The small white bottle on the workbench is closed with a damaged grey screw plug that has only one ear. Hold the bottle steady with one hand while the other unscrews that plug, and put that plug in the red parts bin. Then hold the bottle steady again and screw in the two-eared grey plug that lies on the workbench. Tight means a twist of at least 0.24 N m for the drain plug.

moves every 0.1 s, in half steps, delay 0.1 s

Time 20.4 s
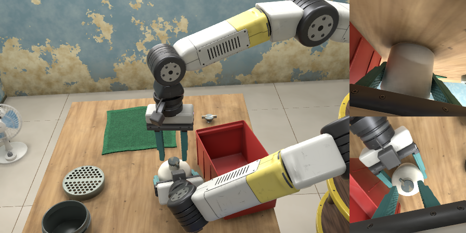C536 R491672441500600500400500508046e576590467 L490692446485550585402500483089e575610379

R504512503
hold
hold
R504498503500500500460
R504498503500500500460
R504500503500500500460
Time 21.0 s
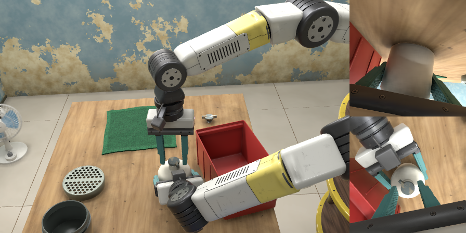C536 R491673441500600500400500508046e575591467 L490692446485550586402500483089e575611378

hold
R504498503500500500470
hold
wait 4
R504498503500472500500
R504498503500438500500
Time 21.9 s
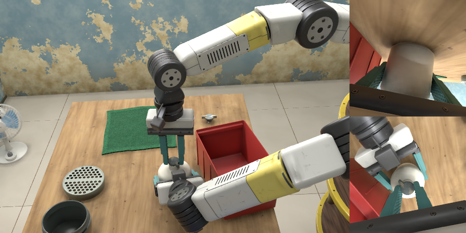C536 R491673441500600500400500506029e575591467 L490692446485550585402500482089e576610378

R504498500500412500500
R504498500499396498500
R505498502499388498500
R506498503499388498500
R507498501499390498500
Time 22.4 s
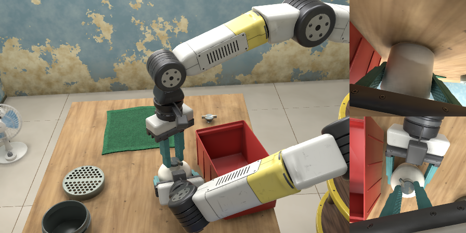C536 R491673441499600500432500426029e574591470 L491692446485550585402500483089e576610378

R507498501499392498500
R506498503499392498500
R506498503499390498500
R506498503500390500500
R506498503502392499500
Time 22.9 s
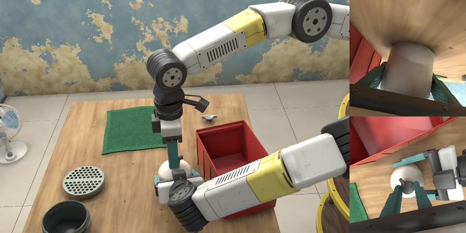C536 R491673441499600500529500404029e573591473 L491692446485550585401500483089e575610378

R506498503502392499500
R505498506502392499500
R505498506500390500500
R505498506502390499500
R505498506502392499500
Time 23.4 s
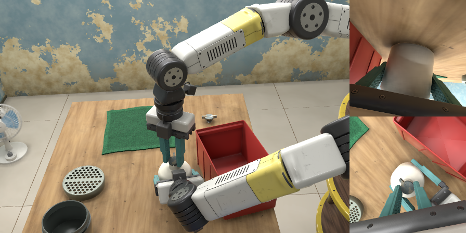C536 R491673441500600499597500476029e572592476 L491692446485550585402500483089e575610379

R504498507500392500500
R504498507500390500500
R503498505501390502500
R503498505501392502500
R501498506501392502500
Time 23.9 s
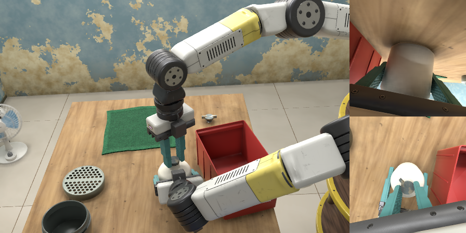C536 R492673441500600500563500577029e571593479 L490692446485550585402500483089e575610379

R501498506501392502500
R500498504501394502500
R500498504501406502500
R500498504500426500500
R502498504498458501500
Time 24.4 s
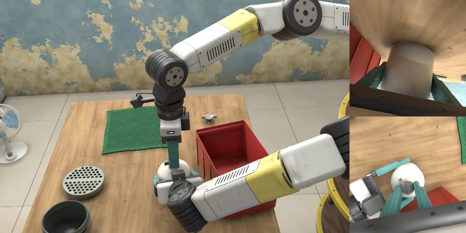C536 R492673441500600500484500599029e570595480 L490692446485549586402500482089e575611379

R502498504499486503500
hold
hold
R501498502500500500529
hold
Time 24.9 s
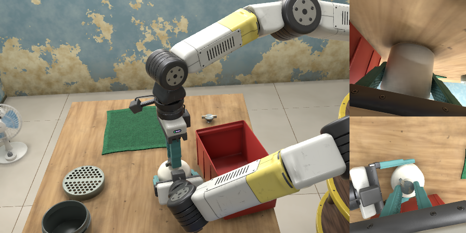C536 R492673441500600500472500596029e570595480 L490692446485550585402500482089e575611379

hold
hold
hold
hold
R504500503501506502500
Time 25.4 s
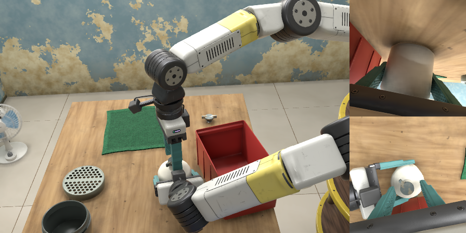C536 R491673441500600500472500596058e570595480 L490692446485549586402500483089e575611378

R504498503501530502500
R504498503498556501500
R504498503498582501500
R504498503500598500500
R504498500500602500500
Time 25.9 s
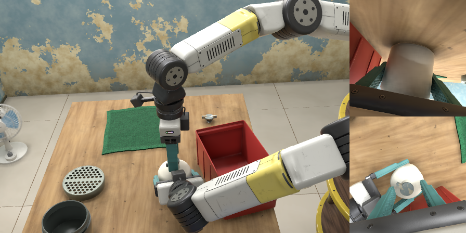C536 R491673441500600500521500598058e571593479 L490692446485550586402500483089e575611378

R504498503500604500500
R504496503500606500500
R504498503500606500500
R504498503500604500500
R504498503500604500500
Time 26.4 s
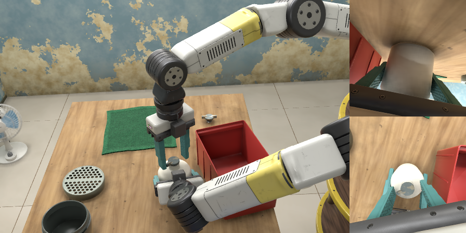C536 R491673441500600500596500527058e572593477 L490692446485549586402500483089e575611378

R504498500500604500500
R504500503500604500500
R504500503500604500500
R504498503498606501500
R505498502500606500500
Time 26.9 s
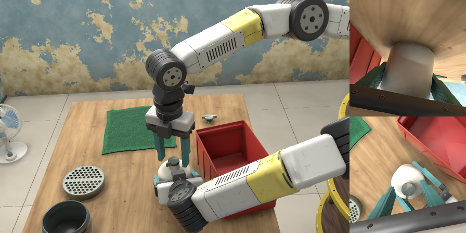C536 R491673441500600500581500442058e573592474 L490692446485550586402500483089e575611378

R505498504500604500500
R504498503500604500500
R504498503500604500500
R504498503500604500500
R504498503500606500500
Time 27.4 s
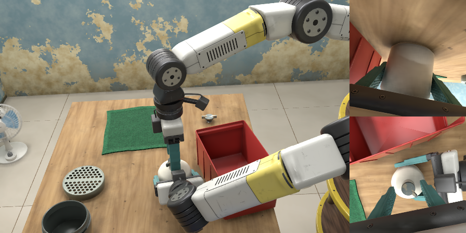C536 R491673441500600500495500400058e574591471 L490692446485550586402500483089e575611378

R504498503500606500500
R504500503500604500500
R504500503501604502500
R504498503501604502500
R505496502500604500500
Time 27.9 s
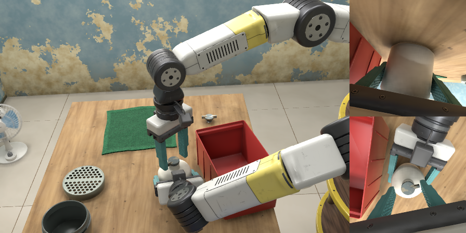C536 R491673441500600500413500450058e575591468 L490692446485550586402500483089e575611378

R504498503498604501500
R504500503498606501500
R504498503500606500500
R504498503500604500500
R504498503500602500500
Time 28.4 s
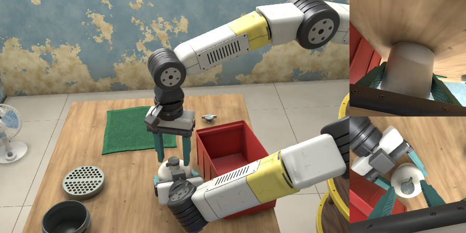C536 R491673441500600500411500545058e576591465 L490692446485550586402500483089e575611378

R504498503500590500500
R503498501500570500500
R503498501501540502500
hold
R504498503
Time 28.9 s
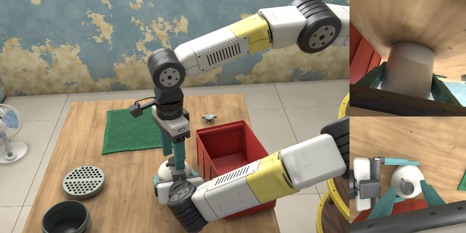C536 R491673441500600500455500589058e577592463 L490692446485550586402500483089e575611378

R504498503500500500460
R504498503500500500460
R504498503500500500460
R504498503500500500460
R504498503498500501470
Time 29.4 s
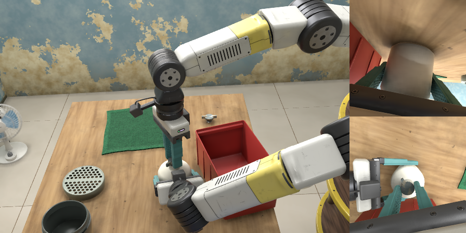C536 R491673441500600500455500589029e576592463 L490692446485550586402500483089e575611378

hold
hold
hold
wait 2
R504498503500470500500
R504498503500440500500
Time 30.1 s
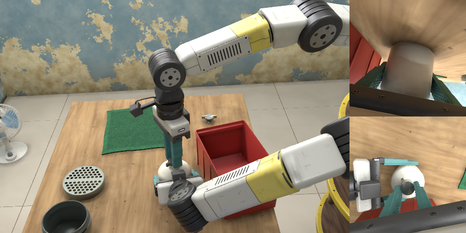C536 R491673441500600500452500588029e576592464 L490692446485550585402500483089e575610378

R504498503500418500500
R504498503500402500500
R504498503500396500500
R504498503500396500500
R504498503499394498500
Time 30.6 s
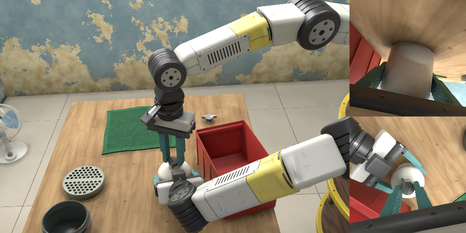C536 R491673441499600500402499522029e576591466 L490692446485549586402500482089e575611378

R505498504499394498500
R505498504500396500500
R506498503500396500500
R504498503500394500500
R504498503500394500500
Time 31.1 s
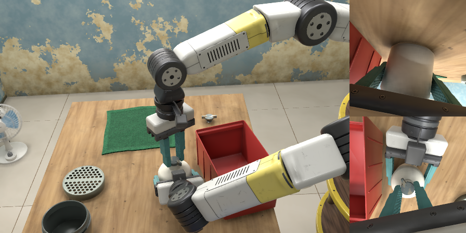C536 R491673441500600500429499430029e575591470 L491692446485550586402500483089e575610378

R504498503500396500500
R505498504500396500500
R505498504502394499500
R505498504502394499500
R505498504500396500500
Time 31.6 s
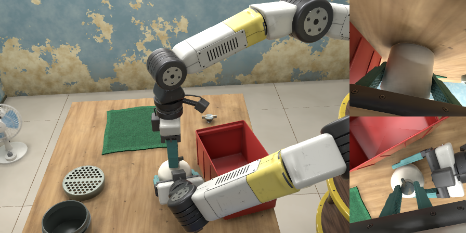C536 R491673441500600500530500405029e573592472 L490692446485550586402500483089e575610378

R505498504500396500500
R505498504501394502500
R505498504501394502500
R505498504500396500500
R504500503502396499500
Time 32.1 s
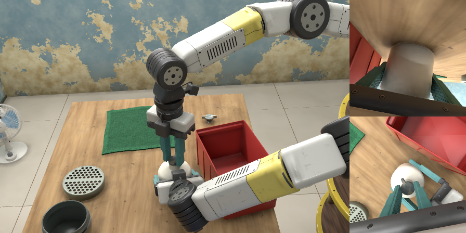C536 R491673441500600499596500473029e572592475 L491692446485550585402500483089e575610378

R504498503501394502500
R505498504501394502500
R505498504500396500500
R504500503500396500500
R504498503500394500500
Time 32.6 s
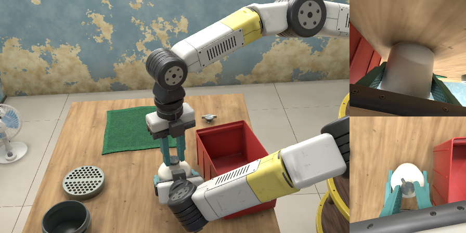C536 R491672441500600500581500558029e571593478 L490692446485550585402500483089e575610378

R504498503500394500500
R504498503500396500500
R504498503500398500500
R504498503498410501500
R505498504498428501529
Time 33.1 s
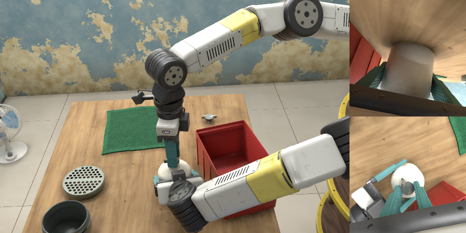C536 R491672441500600500490500600029e571594480 L490692446485550586402500483089e575611378

R504498503500460500500
R504500503500486500500
hold
hold
hold
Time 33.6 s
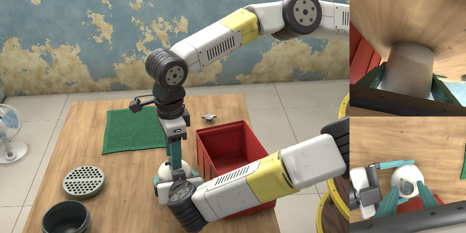C536 R491673441500600500472500596058e570594480 L490692446485550586402500483089e575611378

R503498501500506500500
R503498501500530500500
R504498503500556500500
R504498503500580500500
R504498503500598500500e498508496
